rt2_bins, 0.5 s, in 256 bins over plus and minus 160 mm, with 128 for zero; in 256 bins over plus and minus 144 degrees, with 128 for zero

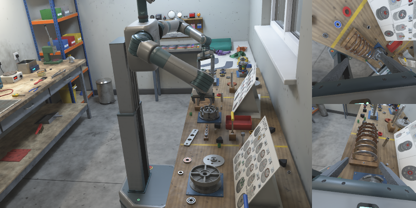R 406 97 84, 0 71 -71, 100 0 0, 121. L 412 298 222, 0 -52 -85, 76 -56 34, 127. Base. Camera 544 -1889 953, -22 89 -40, 98 20 -10

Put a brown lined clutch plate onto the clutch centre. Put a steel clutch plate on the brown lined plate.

0 128 128 128 128 128 128 13 124 159 55 123 145 147 2 128 128 128
